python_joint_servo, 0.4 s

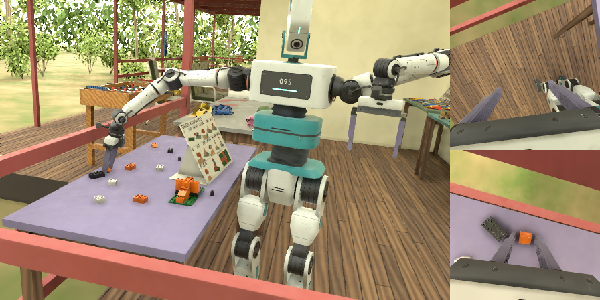R joints 59 84 -108 53 -69 40 37, 273 -781 21, 7 -23 -97, -95 -31 0, 52. L joints -3 114 12 124 114 -84 36, 329 362 326, 0 0 -100, 0 -100 0, 128. Torso joints 398. Base. Camera 1623 412 618, -88 -39 -26, -42 91 7
right.servo_j([1.035, 1.472, -1.887, 0.922, -1.198, 0.691, 0.641])
right.gripper.move(0.052)
left.servo_j([-0.054, 1.986, 0.210, 2.168, 1.997, -1.457, 0.628])
left.gripper.move(0.128)
torso.move(0.398)
base.move(0.000, 0.000, 0.000)

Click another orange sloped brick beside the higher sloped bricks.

right.gripper.move(0.000)
